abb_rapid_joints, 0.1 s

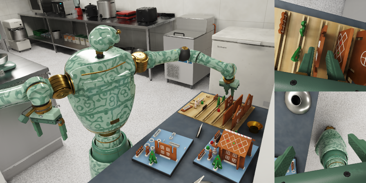R joints 152 80 -117 126 158 -131 144, 360 -361 322, 0 0 -100, -76 -65 0, 110. L joints 80 86 -84 66 101 -89 -64, 370 745 113, -9 33 -94, 96 27 0, 25. Torso joints 258. Base. Camera 1183 -416 871, -77 44 -47, 53 84 -9
T_ROB_R: MoveAbsJ [152.1,79.7,-116.8,126.1,158.4,-130.8,143.8], vmax, fine, tool0;
T_ROB_R: g_MoveTo 110.0;
T_ROB_L: MoveAbsJ [79.6,85.7,-84.1,65.5,100.5,-88.7,-64.0], vmax, fine, tool0;
T_ROB_L: g_MoveTo 25.2;
Set_torso [258.1];
Set_base [0.0,0.0,0.0];

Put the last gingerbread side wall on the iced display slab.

T_ROB_L: MoveAbsJ [77.8,84.9,-84.9,65.1,99.6,-85.3,-64.6], vmax, fine, tool0;
Set_base [0.0,0.1,0.0];
